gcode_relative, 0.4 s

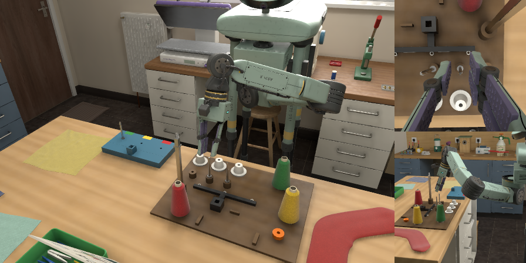R 692 -12 1038, 35 -1 -94, -3 -100 0, 24. Base. Camera 1388 294 1576, -76 -37 -53, -42 91 -3

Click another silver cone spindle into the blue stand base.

G91 G1 X-0.9 Y0.5 Z-35.1
